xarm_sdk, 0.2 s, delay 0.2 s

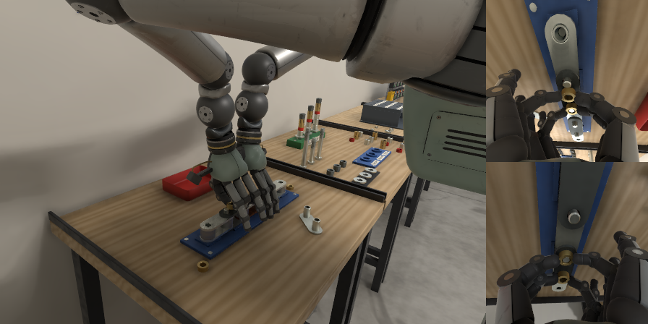R 444 35 50, -10 18 -98, -97 -22 6, 16, tips 0 -19 127, 23 78 145, 0 15 129, -23 78 145. L 443 76 58, -10 -17 -98, 97 -22 -7, 16, tips 0 19 129, 23 -77 145, 0 -14 130, -23 -77 145. Base. Camera 54 580 415, 55 -75 -36, -79 -61 6
right.set_servo_cartesian([444.3, 35.4, 50.2, 176.6, 11.3, -77.9])
right.set_gripper_position(109)
right.move_thumb(0.0, -18.9, 127.3)
right.move_index(23.0, 77.7, 144.8)
right.move_middle(0.0, 15.1, 129.0)
right.move_ring(-23.0, 77.5, 145.0)
left.set_servo_cartesian([443.2, 76.3, 57.6, -176.2, 10.9, 78.1])
left.set_gripper_position(105)
left.move_thumb(0.0, 19.3, 128.7)
left.move_index(23.0, -76.9, 145.2)
left.move_middle(0.0, -14.0, 130.2)
left.move_ring(-23.0, -76.9, 145.2)
base.move(0.0, 0.0, 0.0)

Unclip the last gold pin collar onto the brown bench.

right.set_servo_cartesian([445.7, 34.7, 58.8, 175.9, 11.1, -77.9])
right.set_gripper_position(1)
right.move_thumb(0.0, 2.2, 114.2)
right.move_index(23.0, 77.8, 144.7)
right.move_middle(0.0, -16.9, 105.5)
right.move_ring(-23.0, 78.5, 144.6)
left.set_servo_cartesian([441.9, 76.8, 39.1, -176.2, 10.9, 78.2])
left.set_gripper_position(8)
left.move_thumb(0.0, 7.2, 122.7)
left.move_index(23.0, -77.7, 144.8)
left.move_middle(0.0, 5.5, 118.7)
left.move_ring(-23.0, -77.7, 144.8)
base.move(0.1, 0.0, 0.0)
